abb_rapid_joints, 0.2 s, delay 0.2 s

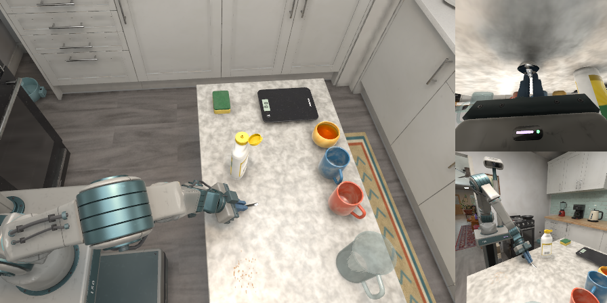R joints 13 46 32 124 -151 34 138, 598 136 23, 66 15 -73, -22 97 -1, 6. Torso joints 580. Camera 490 -231 933, 8 53 -84, 99 -10 3
MoveAbsJ [12.7,46.0,32.4,124.3,-151.2,33.7,138.1], vmax, fine, tool0;
g_MoveTo 5.9;
Set_torso [580.0];

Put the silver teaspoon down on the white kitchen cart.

MoveAbsJ [12.2,46.7,31.6,123.7,-150.3,32.6,137.4], vmax, fine, tool0;
g_MoveTo 29.7;
